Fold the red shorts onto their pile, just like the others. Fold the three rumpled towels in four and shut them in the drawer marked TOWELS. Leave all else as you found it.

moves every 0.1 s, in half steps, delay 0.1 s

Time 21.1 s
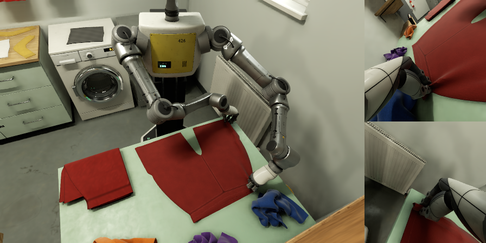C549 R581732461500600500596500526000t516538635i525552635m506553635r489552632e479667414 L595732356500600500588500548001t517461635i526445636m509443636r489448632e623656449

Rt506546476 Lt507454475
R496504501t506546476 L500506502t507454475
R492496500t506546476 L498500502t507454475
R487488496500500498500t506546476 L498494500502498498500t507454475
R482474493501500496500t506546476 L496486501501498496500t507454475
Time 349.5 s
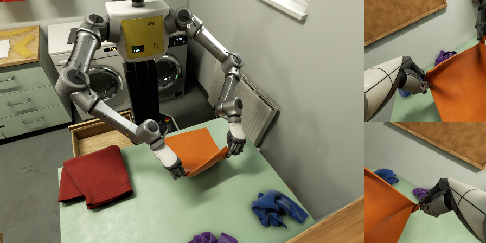C549 R504697351535591477550462422000t519551633i528558637m506547631r489551631e397624407 L565702381491591460480538590000t519448633i528440637m505459630r489449632e579661512

R481502547494502501500t505535478e482500501 L485504538497498494500t505465478
R478504553494502501500t505535478e482500501 L481504540497498494500t505465478
R478506553494500501500t505535478e482502501 L482506542495498495500t505465478
R476508554496500501500t505535478e482508500 L480508545495496495500t505465478
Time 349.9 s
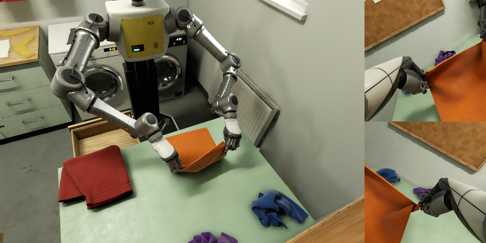C549 R500698361534590473549459423000t519551633i528558637m506547631r489551631e393624407 L562703389495590458480541589000t519448633i528440637m505459630r489449632e579665519

R478508553496502501500t505535478e484510501 L480508545495496495500t505465478
R478510553496502501500t505535478e488514502 L480510545495498497500t505465478
R478510553494502501500t505535478e488510502 L480508545495498497500t505465478
R478516555t505535478e488516502 L478514545495496497500t505465478
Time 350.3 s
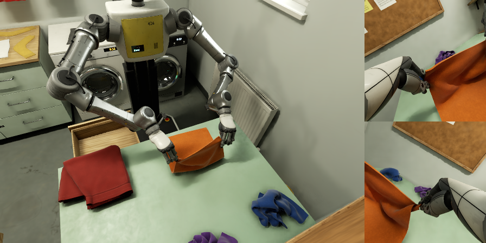C549 R496699371533589470548456424000t519551633i528558637m506547631r489551631e388625408 L559705398499589454479545587000t519448633i528440637m505459630r489449632e578672528

R478516555496502499500t505535478e494522503 L480514545495496495500t505465478
R480516553496502499500t505535478e493518504 L482514542495496495500t505465478
R480518553494500501500t505535478 L480518543493498495500t505465478
R479518551494498499500t505535478 L479518541493498497500t505465478
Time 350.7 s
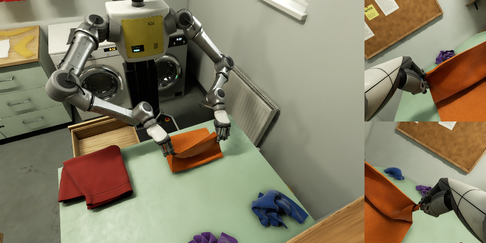C549 R492703382533588466547454425000t519551633i528558637m506547631r489551631e386628408 L555708407503587451479549585000t519448633i528440637m505459630r489449632e575679537

R479518551493498497500t505535478 L482520542491498498500t505465478e476532541
R479520551495498497500t505535478 L481522540489500498500t505465478e470534545
R479522551495496497500t505535478 L483526540489500496500t505465478
R479524551493496497500t505535478e493530507 L485528540489500496500t505465478
